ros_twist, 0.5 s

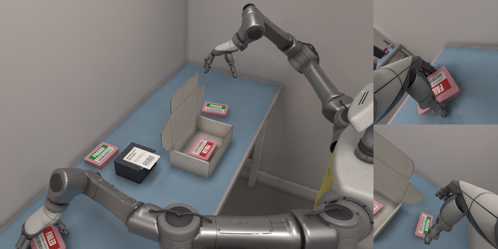R 614 -299 252, 0 0 -100, 100 0 0, 104, tips 9 -10 133, 25 112 135, 7 113 135, -11 113 131. L 845 507 17, 0 0 -100, -48 -88 0, 99, tips 9 7 134, 25 -108 135, 7 -108 136, -11 -109 131. Base. Camera 223 804 884, 35 -71 -61, -90 -44 0

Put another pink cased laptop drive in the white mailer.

right_twist: {linear: {x: 0.000, y: 0.000, z: 0.000}, angular: {x: 0.00, y: 0.00, z: 0.00}}
right_gripper: {position: 0.104}
right_thumb: {thumb_x: 0.000, thumb_y: 0.000, thumb_z: 0.000}
right_index: {index_x: 0.000, index_y: 0.000, index_z: 0.000}
right_middle: {middle_x: 0.000, middle_y: 0.000, middle_z: 0.000}
right_ring: {ring_x: 0.000, ring_y: 0.000, ring_z: 0.000}
left_twist: {linear: {x: 0.000, y: 0.000, z: 0.000}, angular: {x: 0.00, y: 0.00, z: 0.00}}
left_gripper: {position: 0.080}
left_thumb: {thumb_x: 0.003, thumb_y: -0.019, thumb_z: 0.000}
left_index: {index_x: 0.000, index_y: 0.019, index_z: 0.000}
left_middle: {middle_x: 0.000, middle_y: 0.018, middle_z: -0.001}
left_ring: {ring_x: 0.000, ring_y: 0.022, ring_z: 0.000}
cmd_vel: {linear: {x: 0.000, y: 0.000}, angular: {z: 0.000}}
